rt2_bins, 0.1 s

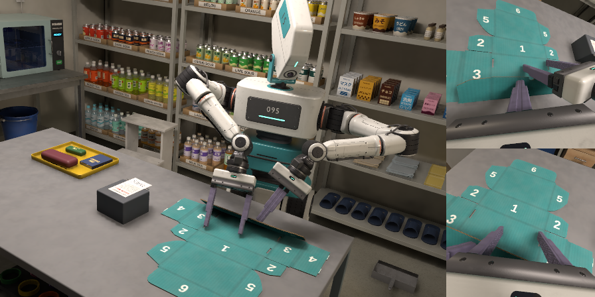R 599 -8 19, 57 5 -82, 8 -100 0, 95. L 541 90 47, 43 -42 -80, -12 -90 41, 0. Base. Camera 1672 303 718, -89 -28 -37, -34 94 9

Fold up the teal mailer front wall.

0 128 128 128 128 128 128 66 128 129 127 128 128 128 255 128 128 128
